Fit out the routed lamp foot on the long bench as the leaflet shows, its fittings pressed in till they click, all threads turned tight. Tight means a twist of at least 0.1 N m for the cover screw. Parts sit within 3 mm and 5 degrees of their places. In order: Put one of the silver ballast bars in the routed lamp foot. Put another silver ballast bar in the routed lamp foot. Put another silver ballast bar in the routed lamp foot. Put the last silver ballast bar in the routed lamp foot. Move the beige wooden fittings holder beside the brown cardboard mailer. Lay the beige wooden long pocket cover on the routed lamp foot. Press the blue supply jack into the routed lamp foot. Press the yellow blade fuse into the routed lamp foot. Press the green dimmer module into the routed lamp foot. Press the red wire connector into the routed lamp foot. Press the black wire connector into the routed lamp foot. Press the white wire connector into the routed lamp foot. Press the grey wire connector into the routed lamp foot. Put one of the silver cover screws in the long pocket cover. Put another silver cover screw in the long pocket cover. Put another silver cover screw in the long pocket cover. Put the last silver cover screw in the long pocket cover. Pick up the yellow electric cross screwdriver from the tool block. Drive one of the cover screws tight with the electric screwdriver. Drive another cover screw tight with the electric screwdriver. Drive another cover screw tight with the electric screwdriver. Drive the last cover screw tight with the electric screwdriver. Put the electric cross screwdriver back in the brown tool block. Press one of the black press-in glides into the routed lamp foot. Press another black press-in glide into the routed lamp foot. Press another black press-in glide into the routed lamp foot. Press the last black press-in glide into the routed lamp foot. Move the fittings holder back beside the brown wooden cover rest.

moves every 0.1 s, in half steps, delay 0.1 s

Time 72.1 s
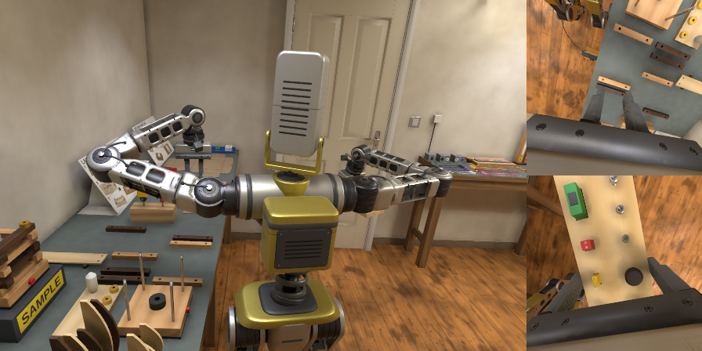C521 R591638563484596525585500552100e647591494 L447603502500600500401500488030e395577460

R500496500
hold
hold
hold
L488506503500484500515
L473512510500466500531
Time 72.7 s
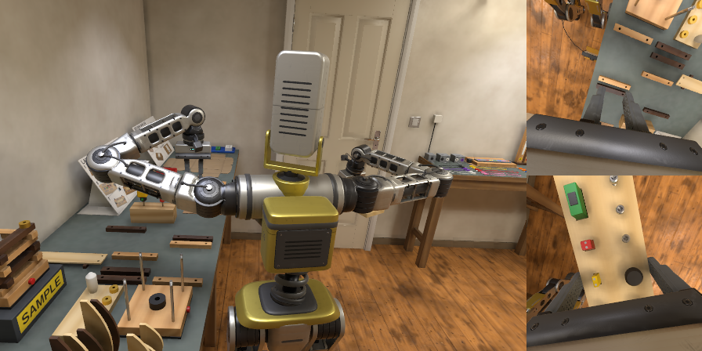C521 R591638563484596525585500553100e646591495 L447603502500600501401500486030e395577459

L457518514500450500500
L450520519500440500516
L448522518500434500500
L446524519500432500500
L445524517500432500500
